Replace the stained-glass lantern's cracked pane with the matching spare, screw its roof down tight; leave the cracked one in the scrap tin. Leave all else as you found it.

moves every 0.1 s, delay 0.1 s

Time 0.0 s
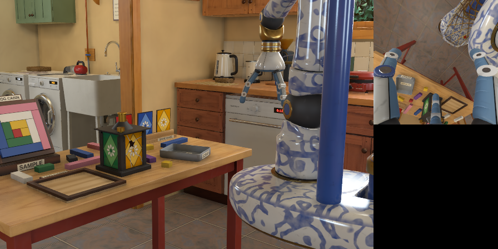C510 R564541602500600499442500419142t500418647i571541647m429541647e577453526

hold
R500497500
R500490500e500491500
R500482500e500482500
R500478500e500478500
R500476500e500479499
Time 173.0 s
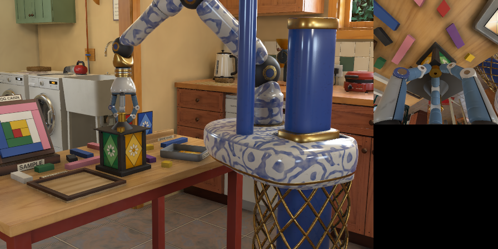C510 R445564640501599490589494455020t500481645i516509645m484508646e506460613

R501499500500499500500t500504499i496499499m505497498e500501496
R501499499500498500500t500499500i501500500m500501500e499502494
R501499499500491501500m499500500e499502495
R501500500500482502500t500499500i501501500m499501500
R500500500500468503500t500499500i502501500m498501500
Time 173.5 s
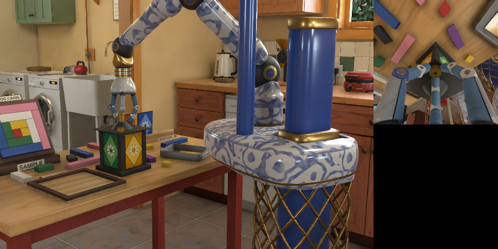C510 R445564639501599490593496464024t500479646i517509646m483509646e505461611

R500499501500453504500
R500498501500447505500i501501500
R500498500499445505500t500499500i501501500m497502500
R500498501499443505500t500498500i502502500
R499499501500443506500m498502500e504496512
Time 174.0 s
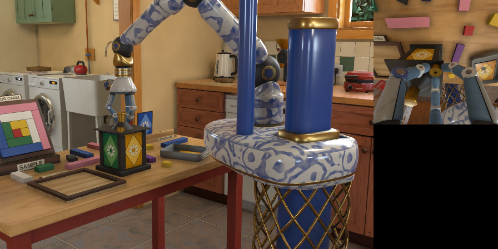C510 R445564640501599490578505562029t500477646i519511646m480511646e507458620

R500499500500444506500i502501501
R501500499500443505500t500499501
R500500501499444505500
R499500501499443506500
R500500500500444506500
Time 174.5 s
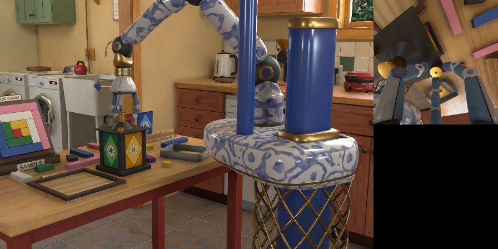C510 R445564640501599490491510599033t500476647i521512647m479512646e509456627

R501500499500444505500
R500500500500444505500
R500500501499444505500
R500500500499444505500e502500511
R500500500500443506500
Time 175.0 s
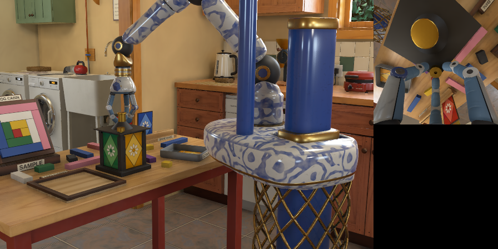C510 R445564640501599490408505539033t500476647i521512647m479512646e511456634

R500500500500443506500
R500499500500444505500
R500500500500443505500
R500500500500444505500
R500500500499445505500
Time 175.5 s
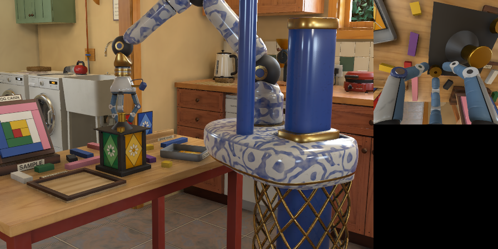C510 R445564640501600490423494436033t500476647i521512647m479512646e512457642

R500500500499443506500
R500500500500444506500
R501500500500445506500
R500500500500444506500e502504512
R500501500500444505500t500501500i499500500
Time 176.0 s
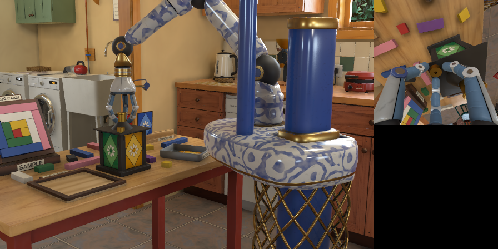C510 R445564640501599490521490403033t500476647i521512647m479512646e513459651

R500501499500444505500t500503499i497498499m502499499
R500501500500444506500t500506498i492496497m507496498
R501501501499459505500t500505500i496498500m503498501
R501501500499480502500i501501501m502499501
R500500499t500499501i501500501m499501501
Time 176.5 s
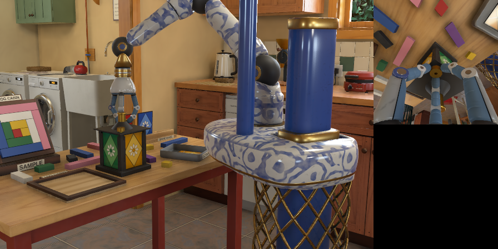C510 R445564640501599489591495459024t500480647i517510646m483510646e514462658

Rt500502498i496497498m504498498
Rt500506497i491495496m508496496
Ri492496496m507496496
Rt500504498i494497497m504497498
R500499500501514499500t500504498m505497498
R500499500501537496500
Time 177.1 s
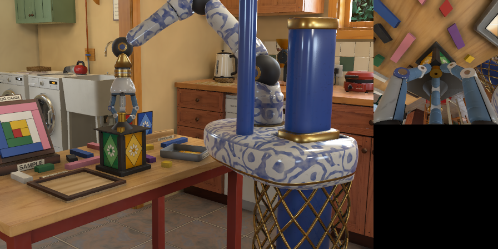C510 R445564640501599489590495456021t500481646i517509646m485509645e514461657

R500499500500551495500
R500499500500554495500t500505498i492496497m506496497
R500499500500555495500t500506497i491496495m507495496
R500499500500555494500t500507497i489495495m508494495
R501499500500554494500
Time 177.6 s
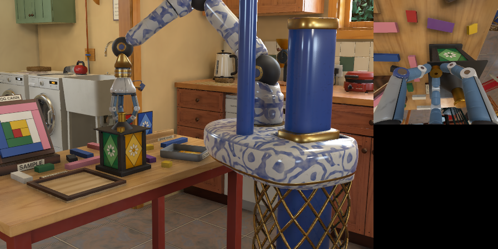C510 R444564640500599490515490402021t500481645i517509646m485509645e513458649

R501499500500555494500
R500499500500554495500
R500499500500555494500m508495496
R501499500500554494500
R501499500500554494500
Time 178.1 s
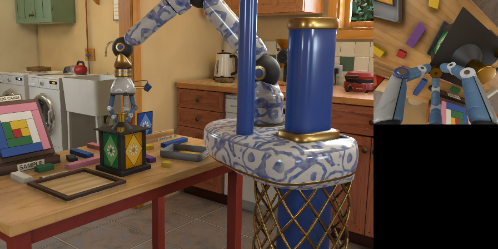C510 R444564640501599490415495447020t500481645i516509646m485508645e511457641

R501499500500555495500e497498482
R500499500500554495500
R500499500500555494500
R501500500500555494500
R501500500500554495500
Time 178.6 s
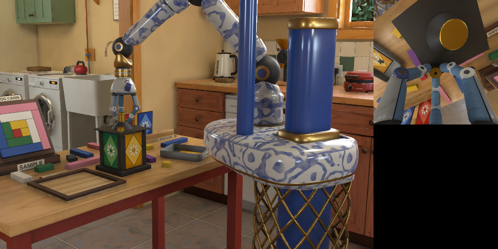C510 R445564640501599489408505539020t500481645i516508646m485509645e510456633

R501499500500554495500i489497495m507494496
R500499500500555494500
R500500500500554494500
R501499500501554495500
R501499500501555495500
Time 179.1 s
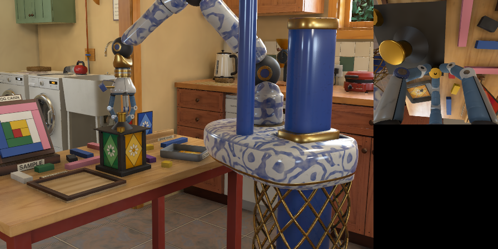C510 R445564640501599490488511599020t500481645i516508645m485509645e508457625

R501499500500555495500
R501499500500555495500
R501499500500554495500
R501499499500554495500
R501499500500554495500i490498496m508493496e495505483
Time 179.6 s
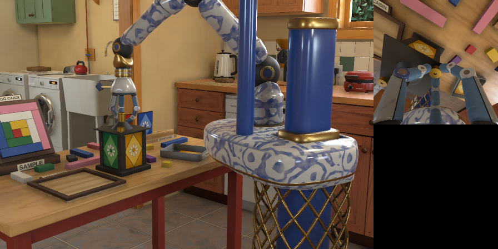C510 R445565640500599490580506560020t500481645i516508645m484509645e507458618

R501499500500555494500
R500499499500554494500
R500499499500554495500
R501499499500540497500
R500499499500518498500
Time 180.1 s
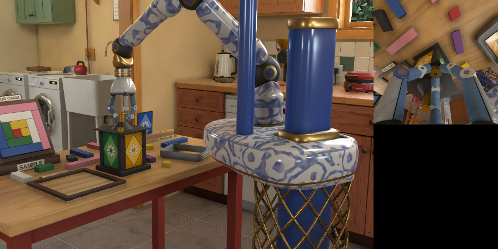C510 R445565640501599490593496463020t500482645i516508645m484509646e505461610

R500499500
Ri489500496m508491495
hold
hold
hold
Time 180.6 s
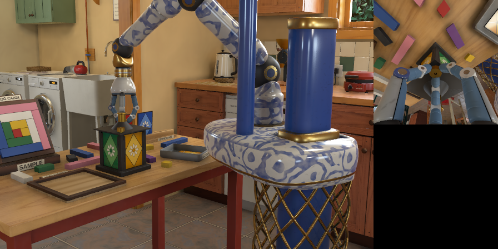C510 R445565640501599490590494456020t500482645i516508645m484509646e505462610

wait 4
R500500500500499500500t500503499i493500498m505494497
R500500500500497500500t500501500i499500500m501499500
R500499500500489501500t500499500i501500500m499500500
R500500500500478502500t500498500i501501500m499501500
R500500500500466503500t500498500i502501500m498501500
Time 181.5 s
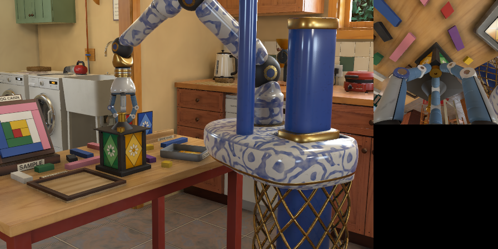C510 R445565640501599490596496473024t500480646i517509646m483509646e505461611

R501500500500457504500t500498500
R501499500500452505500t500499500
R500498500501451505500i502501500m499501500
R500499500503451504500t500499500i502502500m498501500
R500501499505451503500t500498500m498501500
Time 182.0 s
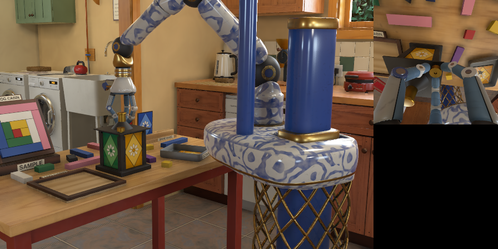C510 R445564640501600493581504558028t500478646i520510646m481511646e507458617

R500501499506451502500i501502500m498501500
R500501499505454501500t500498501m500501500
R500501500503472501500t500503499i495498498m506497498
R500500500501490500500t500500501i499500501m501499501
R500499500500498500500t500506501i495497501m503498501
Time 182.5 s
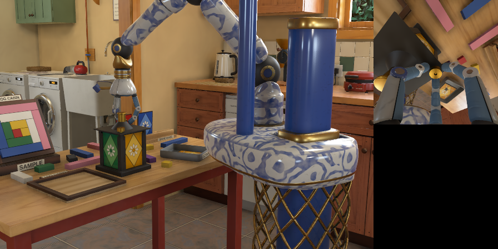C510 R445565640500600500531500595027t500478646i518511645m482510646e509457619

R500500500500499500500t500508501m503499501
Rt500505500m505498500
Rt500500499i499500500m505497500
Rt500507497i491495496m508495496
Rt500514494i484491491m515491491
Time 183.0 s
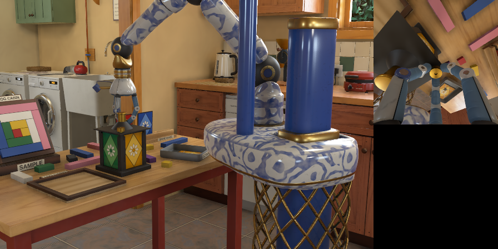C510 R445565640500600500530500595021t500481647i516509647m484509647e509457619

R500500500500502500500t500514494
R500500500500510500500i484491491
R500500500500518500500t500513494m515491491
R501500500500521500500
R501500500500522501500t500513494i482493491m514489491
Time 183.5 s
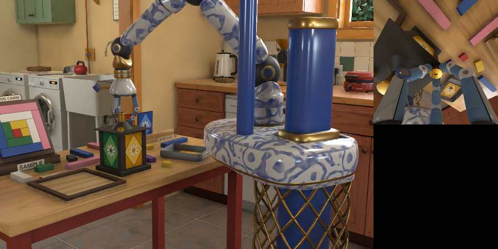C510 R445565640500600500554500584019t500483646i517506646m487511646e508457617

R500500500500522500500e498502490
R500500501500522500500t500515493i478495489m514485490
R501500500500523500500t500516492i476496488m515483488
R501500500500521500500i475498488m514481488
R501500500500516500500i475499488m513480488
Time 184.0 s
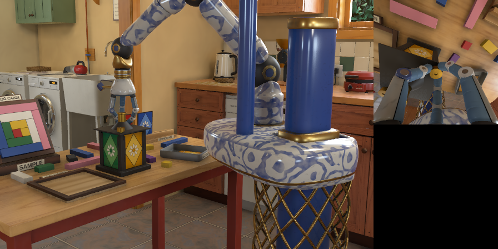C510 R445565640500600500581500558019t500483646i518503646m488513646e507458613

R501499500500511500500i474500488m512479489
R501499500500508500500
R501500500500507500500t501516492i474501487m512478488
R501500500500508500500
R501499500500508500500t501516492i473502487m511476488
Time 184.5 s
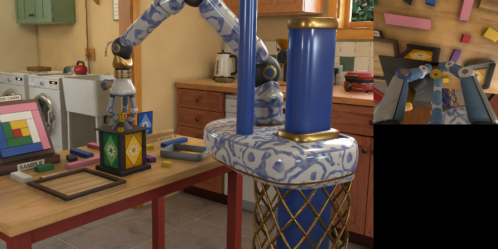C510 R445565640500600499590500544019t500483646i517505646m488513646e507458612

R500500500500499500500
hold
Rt501516492i482490490m511477488
hold
Rt501516492i484488490m511476488
Rt501514494i487491493m511482491
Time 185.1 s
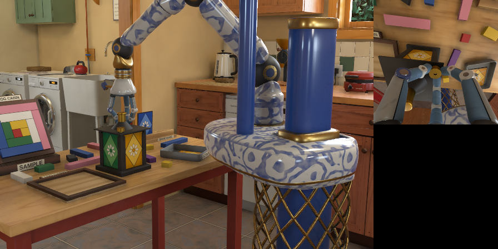C510 R445565640500600499589501545020t500481647i512513646m487511646e507458612

Rt500506498i495497498m504494498
Rt500500499i500501500m500501500
Rt500499500i500501500m499501500
Rt500498500i501501500m498500500
R500500500t500498500i501501499m497500500
Rt500495500i504502499m495501500
Rt500495500i507500500m493500500
Ri507499501m493500500
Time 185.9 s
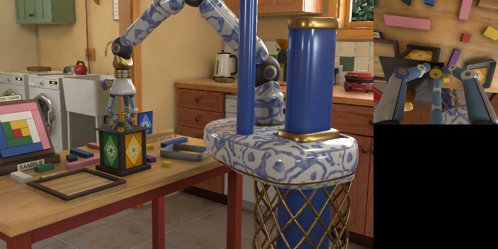C510 R445565640500600499589500545028t500477647i515515645m483513646e507458612

Ri505498501m496499500
R500499500t500498500i504499501m497500501
R500489500t500493500i508502500m494503500
R501476500t500488500i512506500m489506500
R506466498t500484500i514508500m486508500
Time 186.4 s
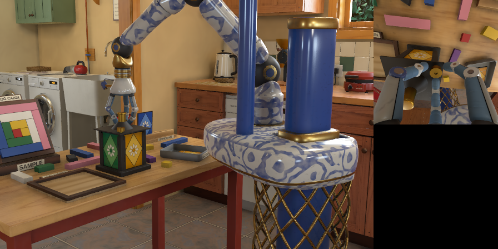C510 R444562640500600500589500545042t500471647i525515646m475514647e510456612

R512462496t500489500
R523461494i506503500
R533463491
R533471491
R526480493
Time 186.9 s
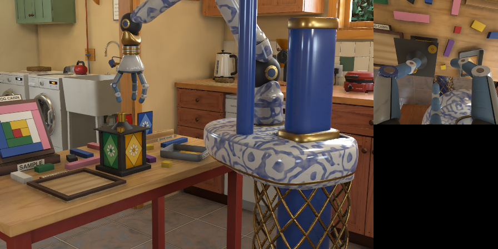C510 R456541637499600500589501545069t500457647i537521647m463521647e529444614

R514490496
hold
hold
hold
hold
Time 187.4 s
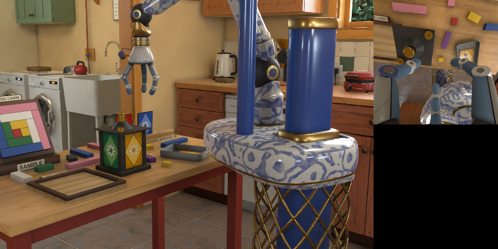C510 R461538635500600500589500545069t500457647i537521647m463521647e533442615

hold
hold
hold
hold
hold
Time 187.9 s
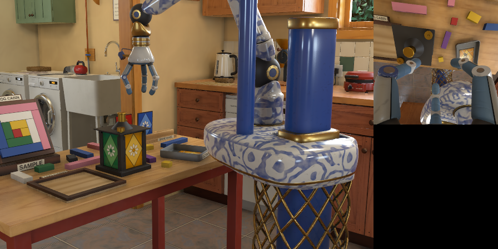C510 R462538636500600500589500545069t500457647i537521647m463521647e533442615

hold
hold
hold
hold
hold
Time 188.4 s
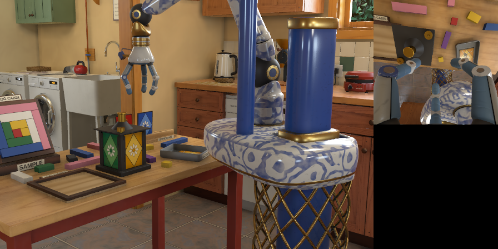C510 R462538635500600500589500545069t500457647i537521647m463521647e533442615

done
